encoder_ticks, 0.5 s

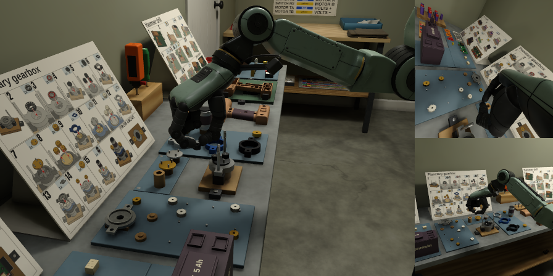R joints 11 9 103 18 -75 -25, 634 -25 101, 6 2 -100, 96 27 7, 0, tips 22 41 129, 25 67 131, 8 54 75, -13 51 67. Torso joints 766. Camera 753 659 437, -19 -89 -42, -98 21 0
2172,2155,3219,2251,1190,1761,0,22,41,129,25,67,131,8,54,75,-13,51,67,766

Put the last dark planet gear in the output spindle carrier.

2182,2044,3326,2160,1218,1890,0,22,46,127,25,63,129,8,53,76,-13,50,68,766
